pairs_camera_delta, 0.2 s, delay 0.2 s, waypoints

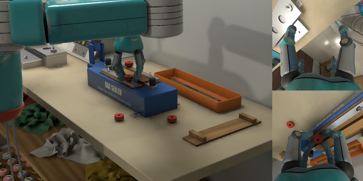R -20 -41 1260, 1 94 35, 77 -23 59, 36, tips 0 -24 123, 25 0 123, 0 25 124, -25 0 123. L -416 -234 1509, 2 94 35, 63 26 -73, 126, tips 0 73 123, 73 0 123, 0 -73 123, -73 0 123. Camera 495, -2 -94 -35

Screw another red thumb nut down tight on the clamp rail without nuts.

R: position x=-1 y=+0 z=+0 rotation rx=-0.7 ry=-50.2 rz=-19.0 grip=-10 thumb thumb_x=+0 thumb_y=+4 thumb_z=+0 index index_x=-5 index_y=+0 index_z=+0 middle middle_x=+0 middle_y=-7 middle_z=+0 ring ring_x=+5 ring_y=+0 ring_z=+0 | L: position x=+0 y=-1 z=+0
